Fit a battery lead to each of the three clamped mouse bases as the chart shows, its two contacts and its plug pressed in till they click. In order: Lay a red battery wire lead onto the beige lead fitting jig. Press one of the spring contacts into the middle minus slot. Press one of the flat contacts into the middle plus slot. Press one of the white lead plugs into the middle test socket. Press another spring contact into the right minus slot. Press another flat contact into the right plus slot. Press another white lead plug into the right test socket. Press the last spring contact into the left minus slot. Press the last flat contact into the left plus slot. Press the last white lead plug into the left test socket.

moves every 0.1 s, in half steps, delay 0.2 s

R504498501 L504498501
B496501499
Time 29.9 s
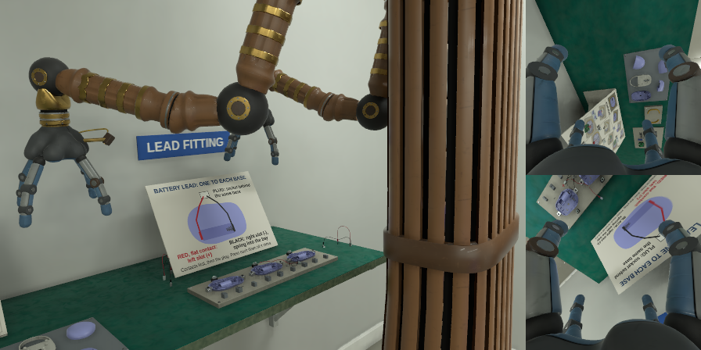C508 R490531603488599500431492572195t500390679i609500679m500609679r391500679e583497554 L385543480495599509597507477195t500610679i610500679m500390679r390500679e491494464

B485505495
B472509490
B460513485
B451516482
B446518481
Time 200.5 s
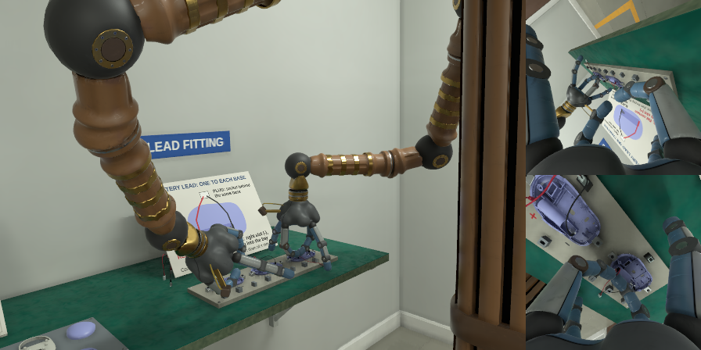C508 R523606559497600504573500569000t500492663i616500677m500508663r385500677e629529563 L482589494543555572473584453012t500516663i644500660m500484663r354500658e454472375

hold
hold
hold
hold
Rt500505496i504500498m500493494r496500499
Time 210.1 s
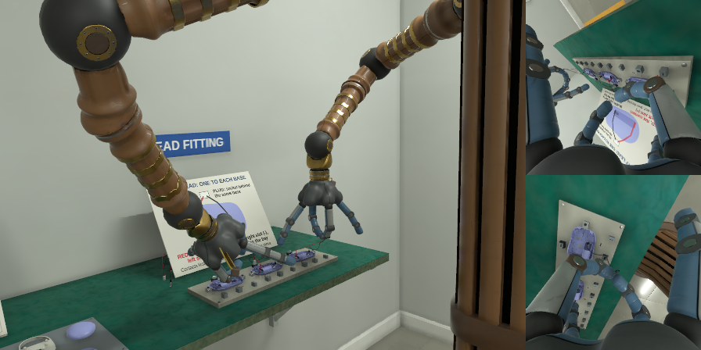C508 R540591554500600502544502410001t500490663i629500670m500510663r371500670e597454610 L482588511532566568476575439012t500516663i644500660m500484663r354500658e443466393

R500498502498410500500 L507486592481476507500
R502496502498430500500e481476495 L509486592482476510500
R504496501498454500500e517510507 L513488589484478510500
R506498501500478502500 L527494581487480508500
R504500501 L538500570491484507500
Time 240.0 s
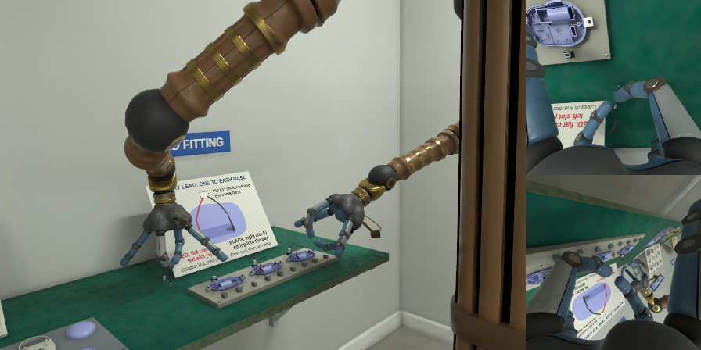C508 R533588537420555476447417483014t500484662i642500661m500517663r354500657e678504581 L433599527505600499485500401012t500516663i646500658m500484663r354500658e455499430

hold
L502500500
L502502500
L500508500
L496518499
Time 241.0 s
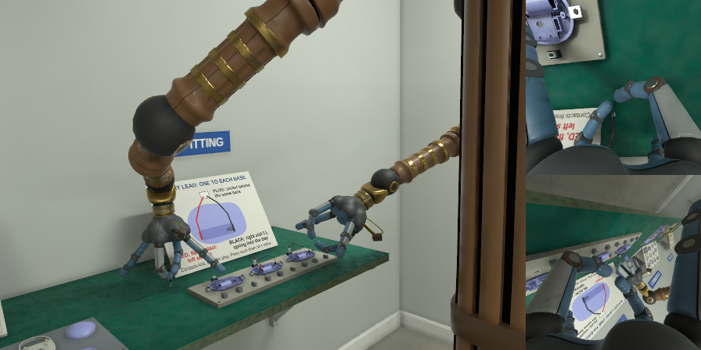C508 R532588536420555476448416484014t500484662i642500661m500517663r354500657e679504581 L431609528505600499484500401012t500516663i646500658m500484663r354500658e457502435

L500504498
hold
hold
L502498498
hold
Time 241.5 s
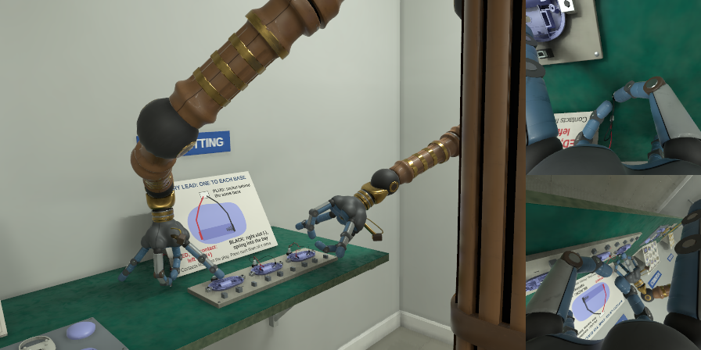C508 R532588536420555476448416484014t500484662i642500661m500517663r354500657e679504581 L430611528504600499484500401012t500516663i646500658m500484663r354500658e458502435

hold
hold
hold
L501498496
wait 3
Lt500495500m500505500
hold
Lt500495500m500505500
Lt500495500m500505500
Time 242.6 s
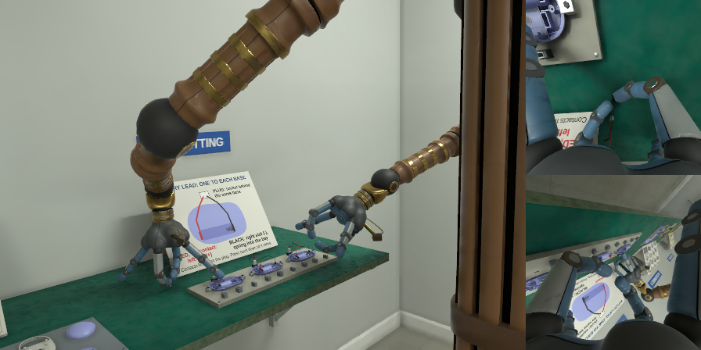C508 R532588536420555476448416484014t500484662i642500661m500517663r354500657e679504581 L430611527504600499484500401008t500513663i646500658m500486663r354500658e458502435

Lt500495500m500505500
Lt500499499m500501499
Lt500497497i497500503m500505496r502500502
Lt500496497i494500505m500506496r505500504
Li493500506r507500506
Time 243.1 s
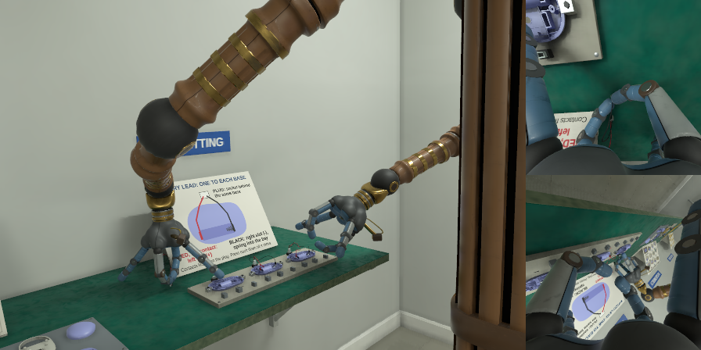C508 R532588536420555476448416484014t500484662i642500661m500517663r354500657e679504581 L430610527504600499484500401000t500509664i646500658m500489664r354500658e458502435

Li494500505r506500505
Li494500505r507500505
hold
Li497500502r504500503
L502496500t500497498i499500501m500505497r505500503
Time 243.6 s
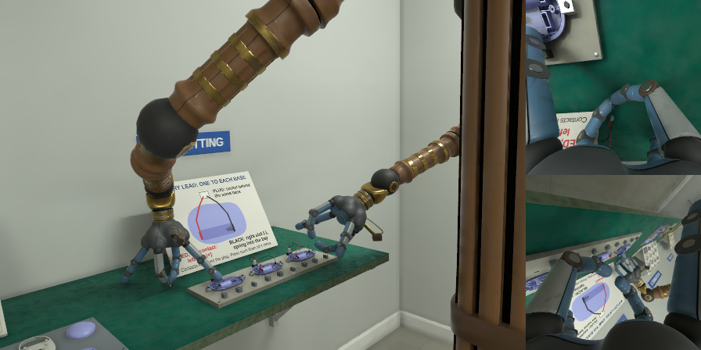C508 R532588536420555476448416484014t500484662i642500661m500517663r354500657e679504581 L430610527504600499484500401000t500508664i638500664m500490664r364500666e458502435

L500492500
L499484496i501500499r503500501
L496472489e488486488
L487456478501498504500e484480473
L475442462501500506500e482478455
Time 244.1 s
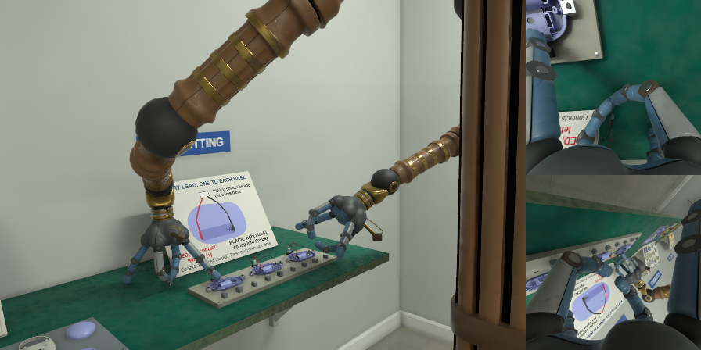C508 R532589536420555476448416484014t500484662i642500661m500517663r354500657e679504581 L430608527504600499484500401000t500508664i635500667m500490664r370500669e457501433

L469432451501500506500e480474446
L469426447e480470444
L470420445e480466446
L472418445r500500501e481464449
L472418443r501500501e483462449
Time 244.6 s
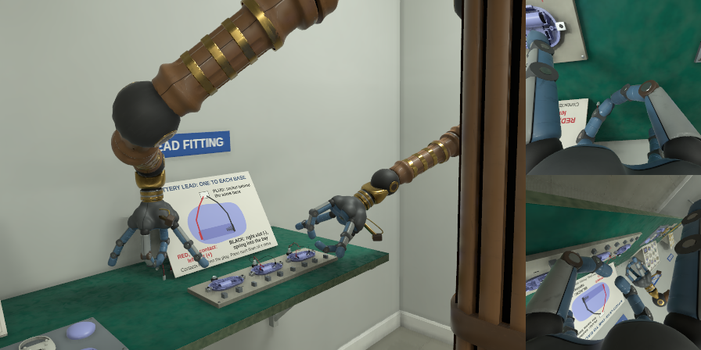C508 R532588536420555476448416484014t500484662i642500661m500517663r354500657e679504581 L423590516500600500485500401000t500508664i633500668m500490664r369500668e451493416

L470418443
L470418443i503500497r502500501
L470416443
L481418453
L500422470e488460474
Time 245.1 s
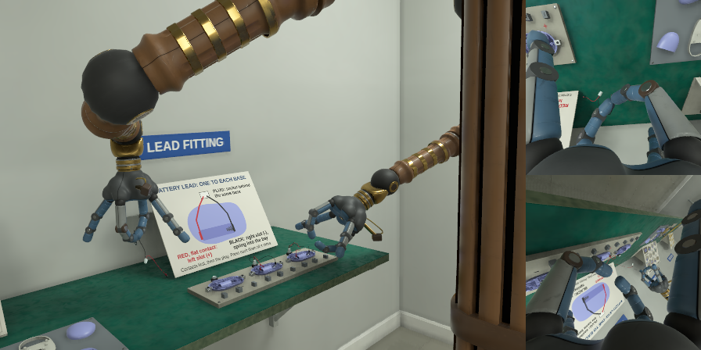C508 R532588536420555476448416484014t500484662i642500661m500517663r354500657e678504581 L414568500500600500485500401000t500508664i632500669m500490664r371500670e448483400

L526448502
L553488540
L571520567
L572532573
L570534571e499524563
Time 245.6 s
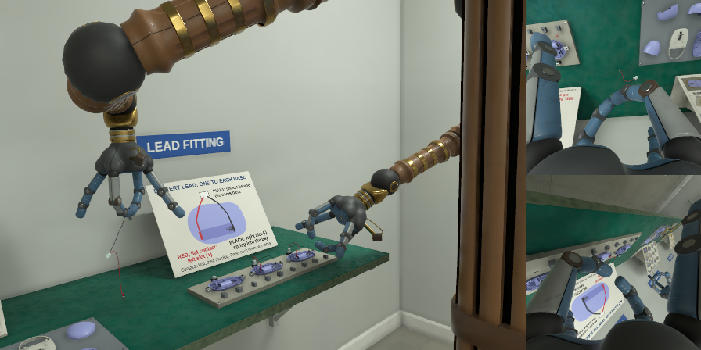C508 R532588536420555476448416484014t500484662i642500661m500517663r354500657e678504581 L420556500500600500485500401000t500508664i631500670m500490664r371500670e447481401

L571532567e501522563
L571532565e505526565
L571532567e508526568
L569534565e510526566
L566538560
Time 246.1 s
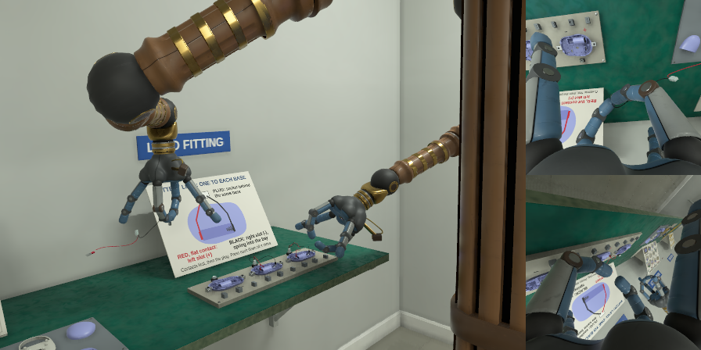C508 R532588536420555476448416484014t500484662i642500661m500517663r354500657e679504581 L439566520500600499485499401000t500508664i631500670m500490664r371500670e448488418

L556542547
R502498498 L545550525
L534554505502502500500
L529554492502506500500
L533546485500518500500e508512497
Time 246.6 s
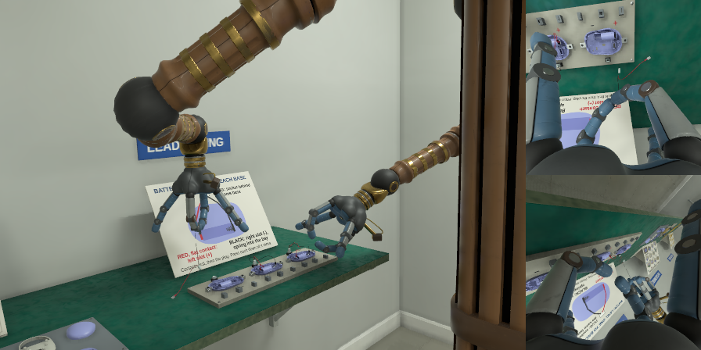C508 R533588536420555476448416484014t500484662i642500661m500517663r354500657e679504581 L454579533500600499485499401000t500508664i631500670m500490664r371500670e453496429

L542540476498532498500e503502494
L549532471498544498500e499498490
L553528467499548496500e497498490
L554526465499550496500e495496491
L552528465499550496500e497494493
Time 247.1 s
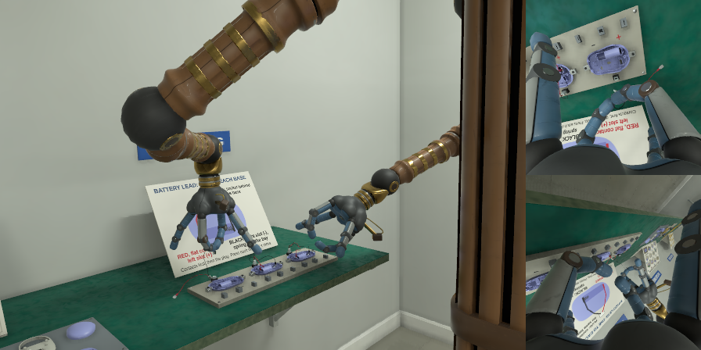C508 R533588536420555476448416484014t500484662i642500661m500517663r354500657e679504581 L465590527501600498458499409000t500508664i630500670m500490664r371500670e454498426

L545530470499542496500
L531536478499530496500
L520534489498518498500
L509524495
L502512498
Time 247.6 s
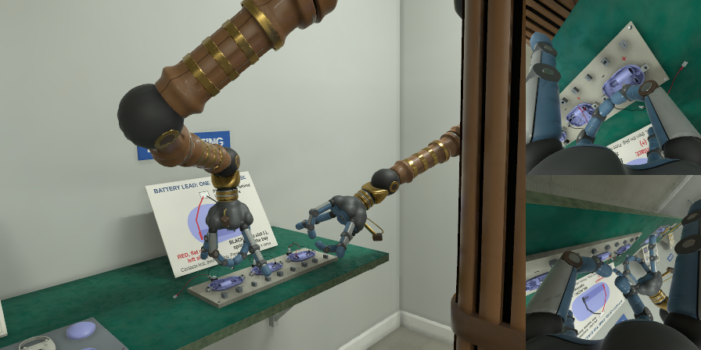C508 R533588536420555476448416484014t500484662i642500661m500517663r354500657e679504581 L476600520503600496427500432000t500508664i630500670m500490664r371500670e454498425

hold
hold
hold
L501502496502500500500
L501506496504500503500
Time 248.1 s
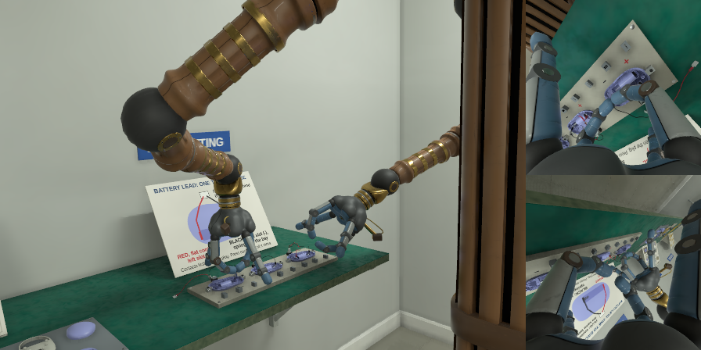C508 R533588536420555476448416484014t500484662i642500661m500517663r354500657e679504581 L477602520503600495426499433000t500508664i630500670m500490664r371500670e455498426

L501506496505500505500
L500506498505500505500
hold
L500500498
hold
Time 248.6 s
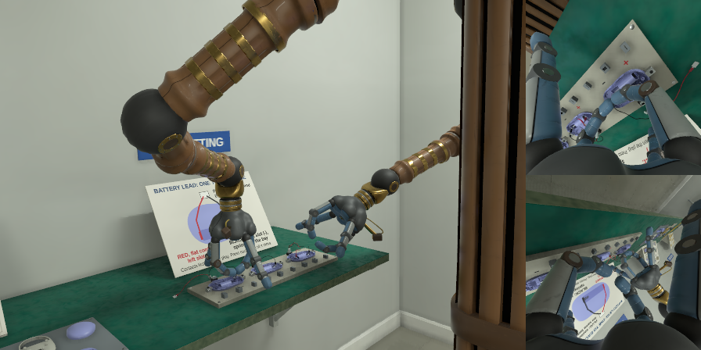C508 R533588536420555476448416484014t500484662i642500661m500517663r354500657e679504581 L477604519501600499426500433000t500508664i630500670m500490664r371500670e455499424

L500500498
L500502498
L502504498
L502504498
hold
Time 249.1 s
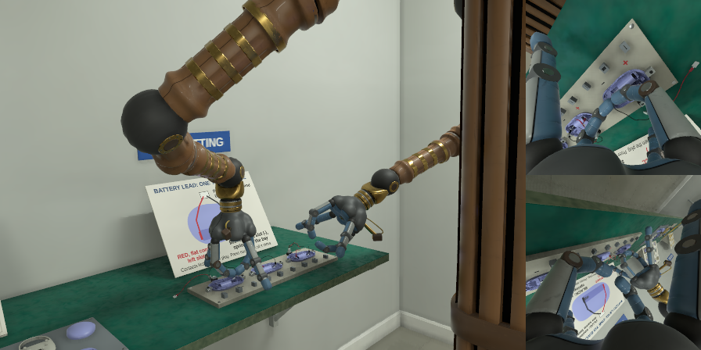C508 R533588536420555476448416484014t500484662i642500661m500517663r354500657e679504581 L476604519501600499426500433000t500508664i630500670m500490664r371500670e456500424

L500500498
hold
hold
hold
L500502498t500496497m500506496
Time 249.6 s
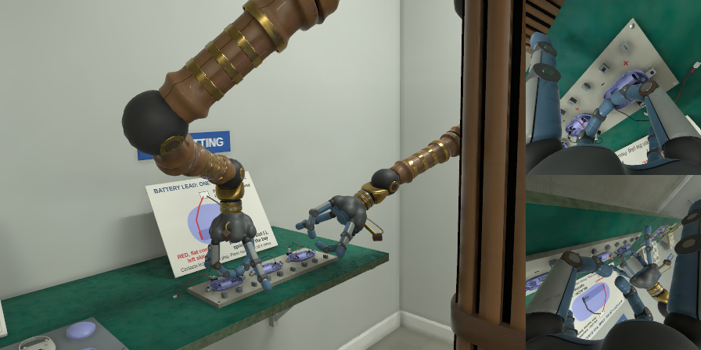C508 R533588536420555476448416484014t500484662i642500661m500517663r354500657e679504581 L476605519501600499426500433000t500508664i630500670m500490664r371500670e456500424

Lt500494495i504500497m500509493r503500502
L502506498t500493495i502500499m500510492r507500504
L502508498i501500500r508500504
L502510498i500500499r508500504
L500510498i499500501r507500504
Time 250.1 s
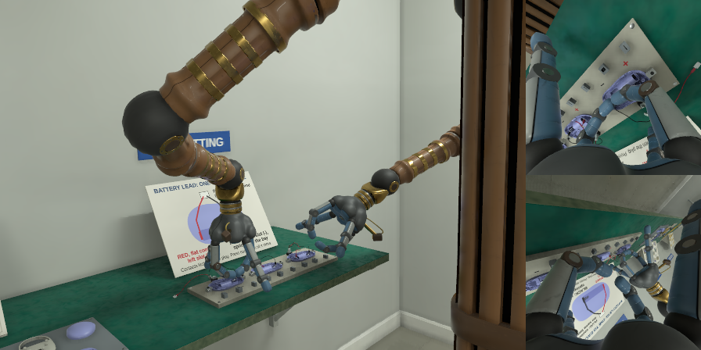C508 R533588536420555476448416484014t500484662i642500661m500517663r354500657e679504581 L477606519501600499426500433000t500508663i631500670m500491663r375500672e456500424

L500510498
hold
L501504496
hold
hold
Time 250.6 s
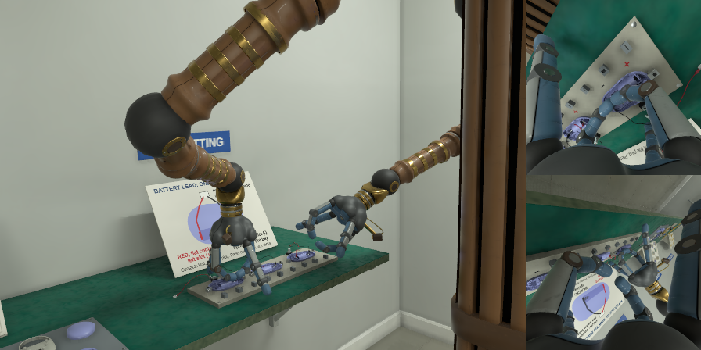C508 R533588536420555476448416484014t500484662i642500661m500517663r354500657e678504581 L477607519501600499426500433000t500508663i628500672m501490663r383500677e457501424

L500500498
L500498498
L500496498
L500494498
L500494498
hold
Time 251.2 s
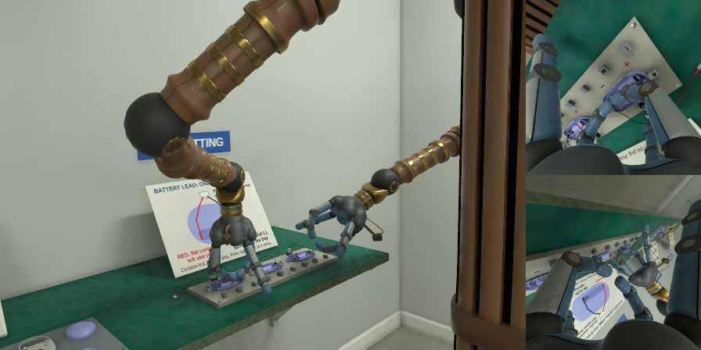C508 R533588536420555476448416484014t500484662i642500661m500517663r354500657e678504581 L477607519501600499426500433000t500508663i628500672m501490663r383500677e456501424

hold
Lt500495496m499509494r501500500
Lt500498496i505500496m499506495r493500496
Lt500504498i510500493m499499498r483500490
Lt500508500i517500486m500494500r478500486
Lt500508501i517500486m500493500r479500486
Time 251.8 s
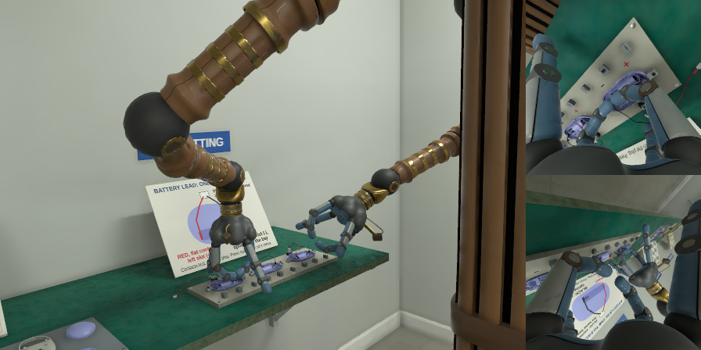C508 R533588536420555476448416484014t500484662i642500661m500517663r354500657e679504581 L477607519501600499426500433000t500509662i629500671m500490663r377500673e456500424

Lt500506501i511500490m500494501r484500489
Lt500502500
Li506500495m500499500
hold
Li503500497
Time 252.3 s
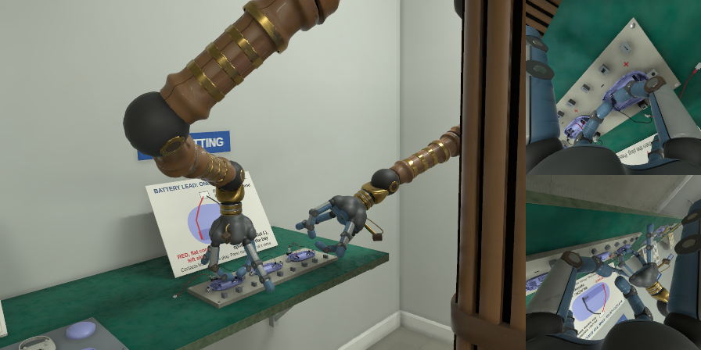C508 R533588536420555476448416484014t500484662i642500661m500517663r354500657e679504581 L476606519501600499426500433013t500516663i641500662m500483663r355500658e456500424

Li503500497
hold
Li502500498
L500496498
L500484498
L498468498500498500500
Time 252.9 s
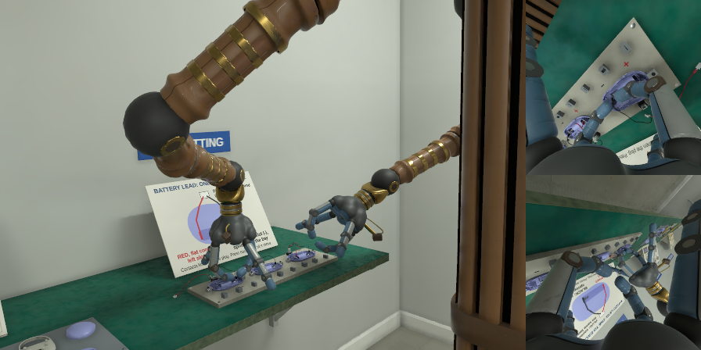C508 R533588536420555476448416484014t500484662i642500661m500517663r354500657e679504581 L477606519501600499426500433013t500516663i646500658m500484663r355500659e456500424

L490448497500484500500
L479438493500466500500
L469454489500450500500e502502476
L461478490500436500500e513516478
L451492489500422500500e526532477
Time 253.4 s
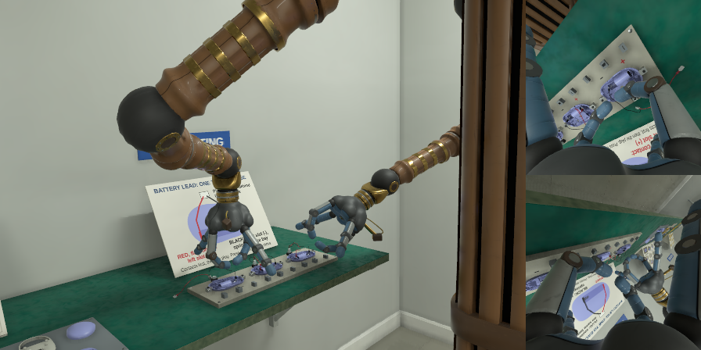C508 R533588536420555475448416484014t500484662i642500661m500517663r354500657e679504581 L473595518500600499439500421013t500516663i646500657m500484663r355500659e455498418

L443498486500412500500e532538476
L442500483498406502500
L438498485498402502500
L438498485500400502500
L438500485500400502500e537536497
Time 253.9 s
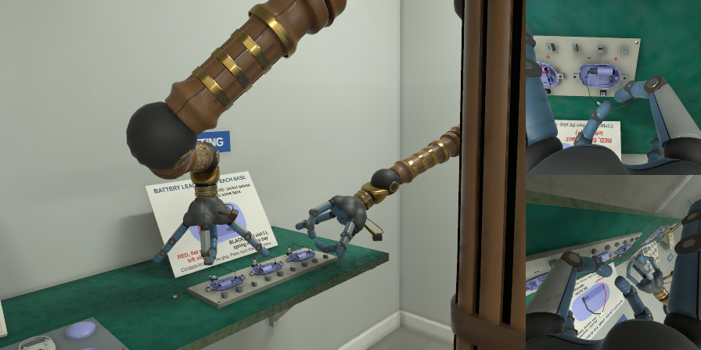C508 R533588536420555476448416484014t500484662i642500661m500517663r354500657e679504581 L458593515501600499517499401013t500516663i646500657m500484663r355500659e464509412

L438504485499400504500e534532505
L440512485499406504500e535532511
L455534487500428502500e530528515
L473552492500454502500
L488546496499480504500
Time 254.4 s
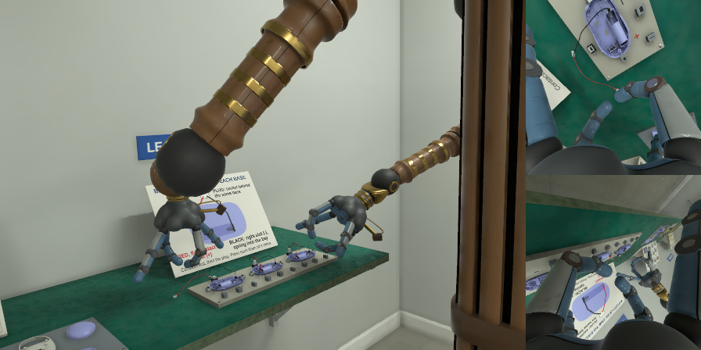C508 R533588536420555476448416484014t500484662i642500661m500517663r354500657e679504581 L440595511501600500589499455013t500516663i646500657m500484663r355500659e474518413

L498530500501496504500
L502514500
hold
L502498498
hold
